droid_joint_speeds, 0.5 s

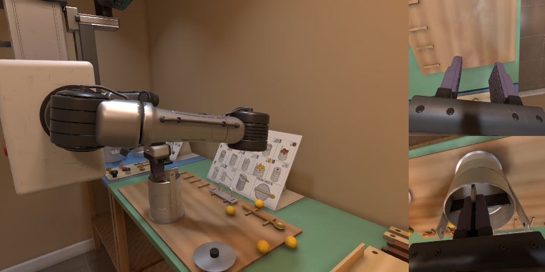R joints 81 16 -94 134 79 -91 -62, 279 -4 1036, 1 0 -100, -1 100 0, 3. L joints 89 70 -90 129 103 -78 -51, 379 263 1100, -9 -29 -95, -95 31 0, 42. Torso joints 491. Base. Camera -31 -741 1331, 55 81 -21, 82 -57 -3

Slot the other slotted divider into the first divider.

[-0.05, 0.01, -0.06, -0.02, -0.08, 0.03, -0.02, 0.99, 0.00, 0.00, 0.00, 0.00, 0.00, 0.00, 0.01, 0.55, 0.000, 0.000, 0.000, 0.000]
